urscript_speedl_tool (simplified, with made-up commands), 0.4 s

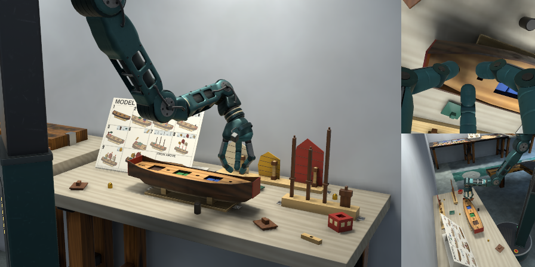R 114 492 1566, -2 100 -1, -77 -1 64, 23, tips 0 -21 152, 17 10 151, -17 10 151. Base. Camera 1377, 0 24 97, 100 0 0

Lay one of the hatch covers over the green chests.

speedl(in_tool([0.049, -0.166, 0.032, 0.00, -0.02, -0.65]), a=5)
rq_move(208)
set_thumb([0.000, -0.002, 0.003])
set_index([0.006, 0.004, 0.003])
set_middle([-0.005, 0.004, 0.003])
set_base([0.000, 0.000, 0.000])
